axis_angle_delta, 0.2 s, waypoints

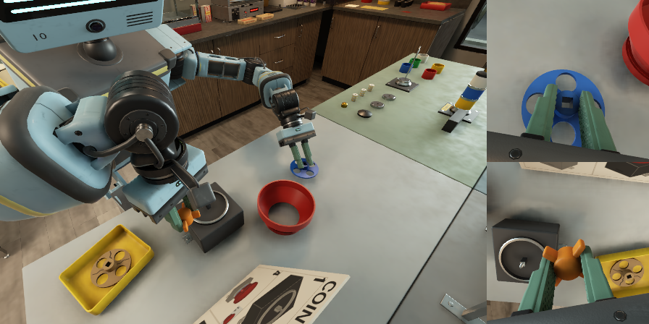R 555 -191 216, 0 0 -100, 2 -100 0, 27. L 640 216 49, 61 -44 -66, -58 -81 0, 24. Base. Camera 767 -310 550, -41 59 -69, 84 54 -3

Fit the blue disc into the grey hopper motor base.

right position: 0.0 0.0 0.0; gripper: 0.0
left position: -1.3 -2.9 4.1; rotation: 0.00 0.00 1.00 1.0; gripper: 0.0
base: 0.0 0.0 0.0
